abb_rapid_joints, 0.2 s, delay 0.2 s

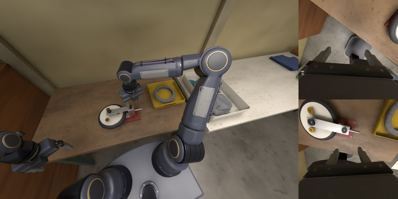R joints 15 34 63 105 -44 80 54, 381 -69 1025, 0 0 -100, 16 -99 0, 60. L joints 0 -15 -17 128 -27 62 16, 252 338 992, 0 0 -100, 36 -93 0, 110. Torso joints 503. Base. Camera 40 -27 1508, 55 -23 -80, -38 -92 0
T_ROB_R: MoveAbsJ [15.3,33.7,62.7,105.0,-43.9,80.0,53.8], vmax, fine, tool0;
T_ROB_R: g_MoveTo 60.4;
T_ROB_L: MoveAbsJ [-0.1,-14.5,-17.4,128.4,-26.7,61.7,15.9], vmax, fine, tool0;
T_ROB_L: g_MoveTo 110.0;
Set_torso [503.2];
Set_base [0.0,0.0,0.0];

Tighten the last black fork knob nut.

T_ROB_R: MoveAbsJ [19.9,34.9,69.0,108.3,-45.7,81.1,32.5], vmax, fine, tool0;
T_ROB_L: MoveAbsJ [-0.2,-14.6,-17.3,128.4,-26.7,61.8,15.9], vmax, fine, tool0;
